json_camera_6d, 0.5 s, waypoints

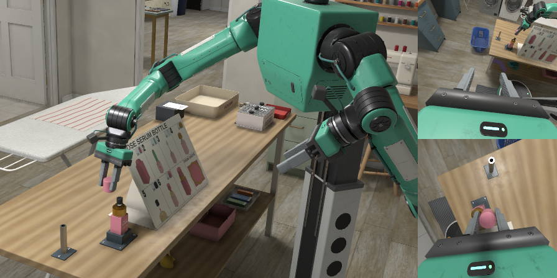R -309 139 1607, -22 96 14, -83 -26 50, 35. L 165 46 1106, -74 49 46, 33 -32 89, 60. Camera 923, 7 -93 -36
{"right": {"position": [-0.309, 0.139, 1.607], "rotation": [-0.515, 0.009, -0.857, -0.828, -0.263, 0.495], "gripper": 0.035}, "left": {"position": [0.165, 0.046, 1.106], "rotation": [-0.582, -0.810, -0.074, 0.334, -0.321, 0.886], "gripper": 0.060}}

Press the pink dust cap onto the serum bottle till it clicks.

{"right": {"position": [-0.275, 0.157, 1.597], "rotation": [-0.515, 0.011, -0.857, -0.829, -0.261, 0.495], "gripper": 0.024}, "left": {"position": [0.165, 0.046, 1.107], "rotation": [-0.582, -0.810, -0.075, 0.332, -0.321, 0.887], "gripper": 0.060}}
